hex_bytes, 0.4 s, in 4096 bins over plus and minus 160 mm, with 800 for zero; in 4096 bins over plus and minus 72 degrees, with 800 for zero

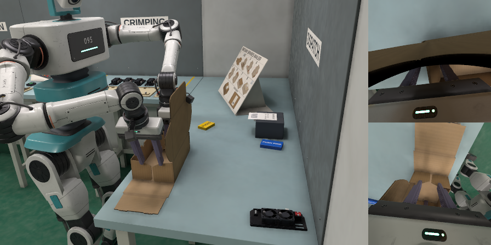R -128 481 868, 10 93 34, -97 2 23, 52. L -75 543 1095, 0 100 1, -23 1 -97, 61. Base. Camera 564, -2 38 92, 100 5 0

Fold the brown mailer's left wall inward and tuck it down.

8008008008008008009807E17B36248FC83B9E1870800800800
